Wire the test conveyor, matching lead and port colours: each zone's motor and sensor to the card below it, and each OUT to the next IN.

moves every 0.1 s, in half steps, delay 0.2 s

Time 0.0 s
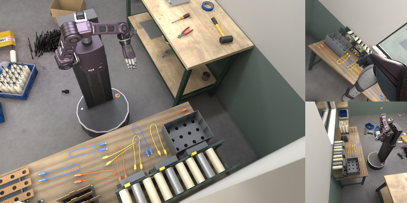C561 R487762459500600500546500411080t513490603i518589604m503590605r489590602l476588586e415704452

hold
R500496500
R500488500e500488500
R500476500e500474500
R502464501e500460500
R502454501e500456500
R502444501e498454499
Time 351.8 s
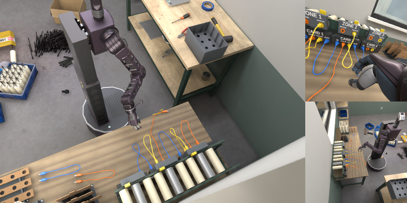C561 R504839392540592502507499400021t512522604i520556605m505556605r492534555l482533550e497811477

R537538579501466496500e520480549
R540538578501466496500e540470540
R539536574501468498500e542468533
R537536562501474498500e545468523
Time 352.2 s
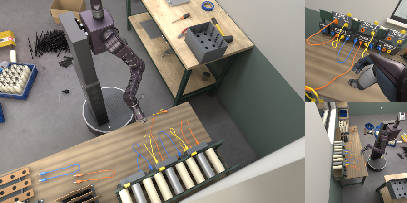C561 R513847409540591513531499405021t512522604i520556605m505556605r492534555l482533550e496810489

R531538546502482501500e541470511
R526534530e525480506
R519528519e511490506
R510516509500500500500
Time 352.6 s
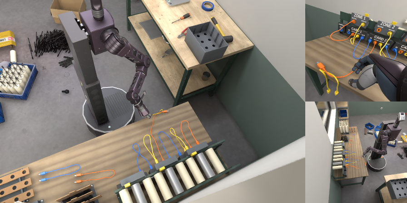C561 R520855420538590520546500411021t512522604i520556605m505556605r492534555l482533550e504804494

hold
hold
hold
R503488509502492501500
R509476518503486503500e513490500
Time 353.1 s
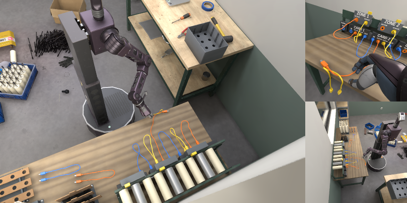C561 R522858422538590520546500411021t512522604i520556605m505556605r492534555l482533550e506803495

R513466525504480506500e519486500
R516458522504478506500e463522511
R517454520503476505500e358578509
R517458526503476505500e283602476
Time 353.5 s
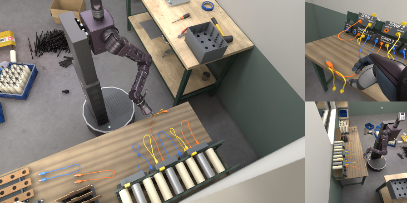C561 R524854425534591525554503416021t512522604i520556605m505556605r492534555l482533550e508801496

R516462535507476504500e274582424
R517462539510474503500e297550369
R521458540509470505500e325516319
R521454545508468507500e374484299
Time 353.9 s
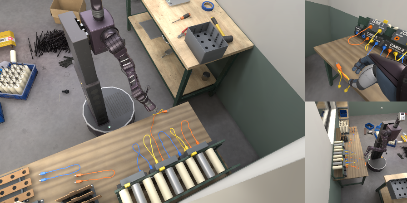C561 R528845429525592531567507426021t512522604i520556605m505556605r492534555l482533550e473817491

R517456544508470509500e428462315
R515462538506474508500e469456349
R513470530504480506500e492460388
R510476522503486503500e502470423
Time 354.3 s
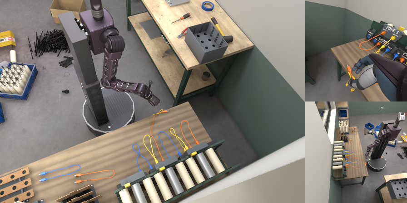C561 R531836437513591539580514441021t512522604i520556605m505556605r492534555l482533550e447816455

R505486512502492501500e503482459
hold
hold
hold
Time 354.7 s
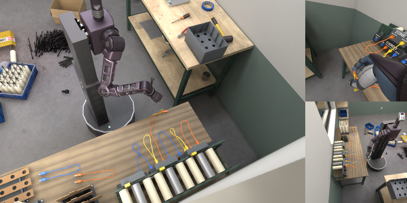C561 R533832442505591542585518450021t512522604i520556605m505556605r492534555l482533550e446810439

hold
hold
R501500503
hold
R501500503
R501500503
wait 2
R501502503
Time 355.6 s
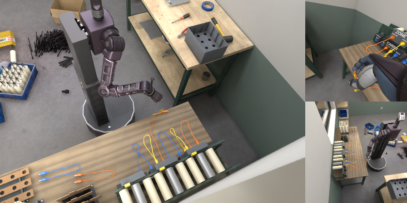C561 R533831442506591542585518451021t512522604i520556605m505556605r492534555l482533550e446810438

R501510503e503510499
R499522502e503524499
R499536502e503538499
R499550502e499544502
R499558502e499546504
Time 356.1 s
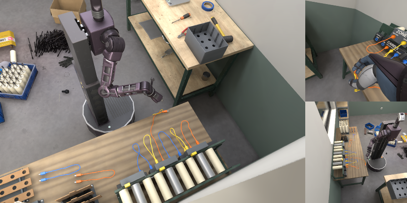C561 R533834442506591542585518451021t512522604i520556605m505556605r492534555l482533550e447812439

R499552502e499546502
R501546503500500500500e502546501
R501542503e503544499
R501542503e503542499
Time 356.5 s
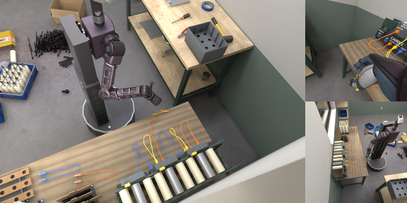C561 R533846442505590542585518451021t512522604i520556605m505556605r492534555l482533550e446824439

R499540502e501542498
R499542502e501544498
R499542502e501544498
R499544502e502544501
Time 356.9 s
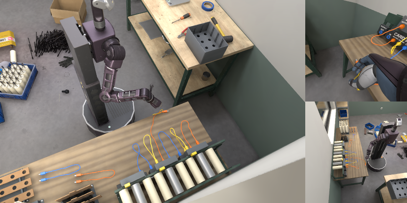C561 R533855442505590542585518451021t512522604i520556605m505556605r492534555l482533550e446832439

R499540502e503544499
R501528503e506540494
R501512503e506524494
hold
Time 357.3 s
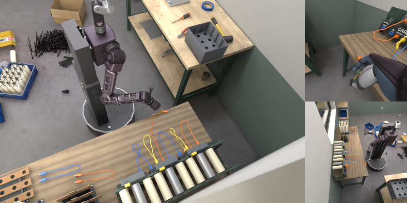C561 R533862442505590542585518451021t512522604i520556605m505556605r492534555l482533550e446839439

R499500502
hold
hold
R499512508494502500500e494500504
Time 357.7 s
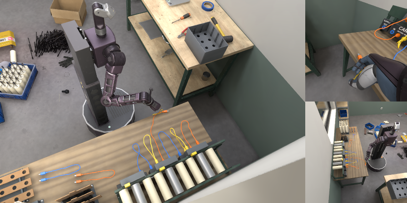C561 R533864442505590542585518451021t512522604i520556605m505556605r492534555l482533550e447842438

R499522516486504498500e489500509
R498532525478504495500e484500510
R500536527474502496500e485498506
R498536525470496501500e493500502
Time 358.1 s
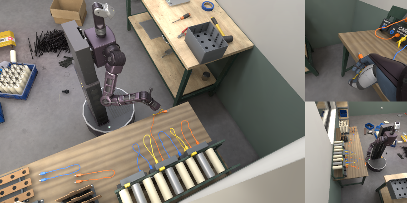C561 R533866443506592538585515449021t512522604i520556605m505556605r492534555l482533550e445842439

R496534520467488506500e501502504
R492526510468478508500e506500496
R492518506471474512500e507494484
R491514501473474512500
